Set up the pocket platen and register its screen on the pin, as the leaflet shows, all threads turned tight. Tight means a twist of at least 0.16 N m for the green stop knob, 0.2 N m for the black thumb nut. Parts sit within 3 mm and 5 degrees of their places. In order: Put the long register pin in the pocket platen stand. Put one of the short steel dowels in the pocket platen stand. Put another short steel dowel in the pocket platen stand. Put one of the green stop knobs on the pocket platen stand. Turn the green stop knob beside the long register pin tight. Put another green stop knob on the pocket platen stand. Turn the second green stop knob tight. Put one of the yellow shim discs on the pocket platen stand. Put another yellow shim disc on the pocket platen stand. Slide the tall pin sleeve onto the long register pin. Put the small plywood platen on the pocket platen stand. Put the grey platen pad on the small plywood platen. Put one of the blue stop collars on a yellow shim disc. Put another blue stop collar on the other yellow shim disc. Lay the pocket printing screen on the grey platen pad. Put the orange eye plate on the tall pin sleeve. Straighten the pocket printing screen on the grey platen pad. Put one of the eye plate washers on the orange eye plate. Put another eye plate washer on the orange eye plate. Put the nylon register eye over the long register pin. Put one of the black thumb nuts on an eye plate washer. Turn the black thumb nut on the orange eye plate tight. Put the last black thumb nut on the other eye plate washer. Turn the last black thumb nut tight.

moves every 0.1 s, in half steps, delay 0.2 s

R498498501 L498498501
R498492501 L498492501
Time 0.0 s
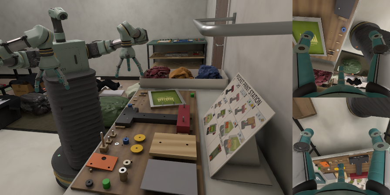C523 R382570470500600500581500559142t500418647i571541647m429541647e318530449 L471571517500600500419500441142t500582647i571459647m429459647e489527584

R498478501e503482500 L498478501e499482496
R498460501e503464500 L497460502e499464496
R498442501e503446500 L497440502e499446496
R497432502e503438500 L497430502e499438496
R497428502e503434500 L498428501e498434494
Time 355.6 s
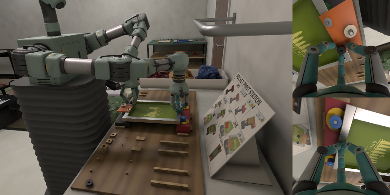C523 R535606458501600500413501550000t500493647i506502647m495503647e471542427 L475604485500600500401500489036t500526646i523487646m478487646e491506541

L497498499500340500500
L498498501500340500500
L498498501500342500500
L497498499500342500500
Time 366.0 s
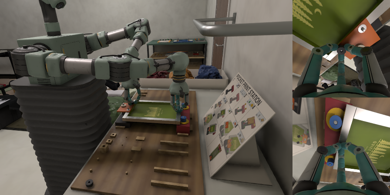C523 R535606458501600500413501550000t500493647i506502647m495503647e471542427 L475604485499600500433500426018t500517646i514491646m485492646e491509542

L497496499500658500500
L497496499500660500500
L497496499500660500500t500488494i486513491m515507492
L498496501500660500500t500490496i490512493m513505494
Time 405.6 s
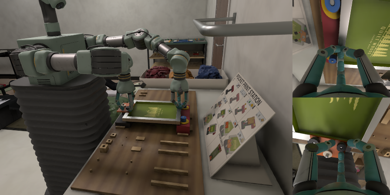C523 R471604467500600500469500405036t500474646i523513647m477513647e466526400 L537606467500600500409500459000t500504646i505495646m495495646e491524517

R500498500500342500500
R498498501500342500500
R498498501500342500500
R498498501500340500500
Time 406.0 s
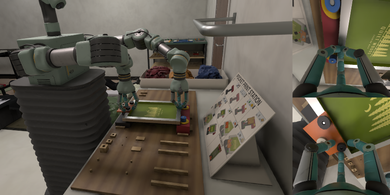C523 R471604467500600500551500414036t500474646i523513647m477513647e466519402 L537606467500600500409500459000t500504646i505495646m495495646e491524517

R498498501500340500500
R498498501500340500500
R498498501500342500500
R498498501500368500500t500505500i495497500m505497500
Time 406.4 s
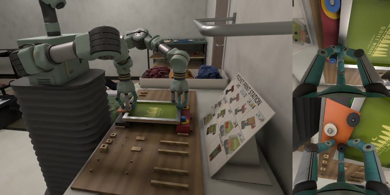C523 R471604467500600500598500481036t500474646i523513647m477513647e466513405 L537606467500600500409500459000t500504646i505495646m495495646e491524517

R500498500500414500500
Rt500505500i495497499m505497499
R498498501500486500500t500505500i495497499m505497499
R498498501500524500500t500504500i495497500m505498500
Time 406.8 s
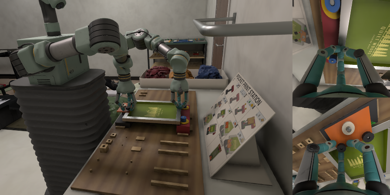C523 R471604467500600500589500545027t500478646i519511647m481510647e465510407 L537606467500600500409500459000t500504646i505495646m495495646e491524517

R498498501500572500500t500505500m504498500
R498498501500614500500t500502499i497498498m503498498
R498498501500642500500t500507496i489495494m510493494
R498498501500654500500t500513493i482491489m516489489
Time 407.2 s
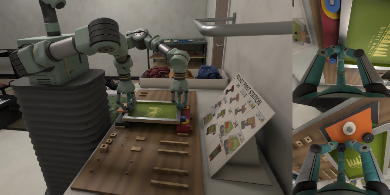C523 R471604467500600500595500530021t500482647i517509648m484510647e465511406 L537606467500600500409500459000t500504646i505495646m495495646e491524517

R498498501500658500500t500514493i480490489m518488489
R498496501500658500500
R496496501500658500500
R496496501500658500500e500548483
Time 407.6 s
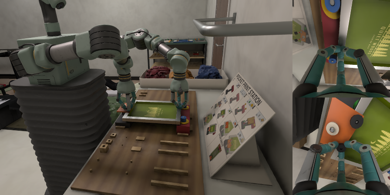C523 R471604467500600500588500453018t500483646i515508646m485509646e466517404 L537606467500600500409500459000t500504646i505495646m495495646e491524517

R496498499500660500500i481491489
R496496499500660500500
R496496499500660500500
R496496501500660500500m516488490
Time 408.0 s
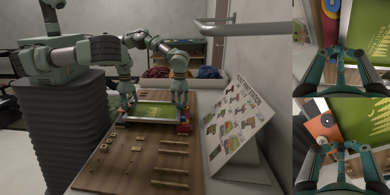C523 R471604467500600500523500403018t500483646i515508646m486509646e466524401 L537606467500600500409500459000t500504646i505495646m495495646e491524517

R498496501500660500500
R498496501500658500500
R498498501500658500500
R496496501500658500500
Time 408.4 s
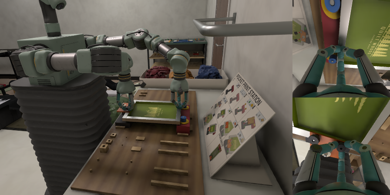C523 R471604467500600500442500418018t500483646i515508646m486509646e466531399 L537606467500600500409500459000t500504646i505495646m495495646e491524517

R496496501500660500500i481492489m515487490
R498496501500660500500
R498498501500660500500
R498498501500660500500e491564499
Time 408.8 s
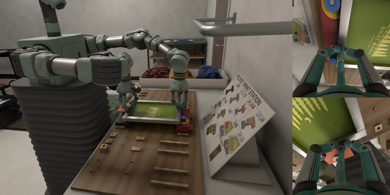C523 R471604467500600500401500489018t500483646i515508646m485508646e465539398 L537606467500600500409500459000t500504646i505495646m495495646e491524517

R498496501500660500500
R498496501500660500500
R498496501500658500500
R498496501500658500500
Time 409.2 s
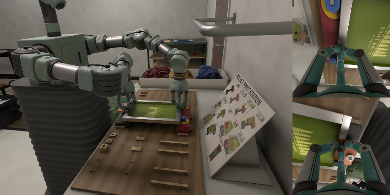C523 R471604467500600500426500567018t500483646i514509646m485508646e464548398 L537606467500600500409500459000t500504646i505495646m495495646e491524517

R498498501500658500500
R498498501500634500500
R498496501500590500500i483491490m517488489
hold
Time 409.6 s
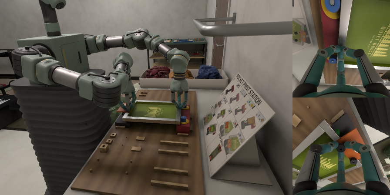C523 R471604467500600500501500600018t500483646i514509646m484508646e462557399 L537606467500600500409500459000t500504646i505495646m495495646e491524517

hold
hold
hold
hold
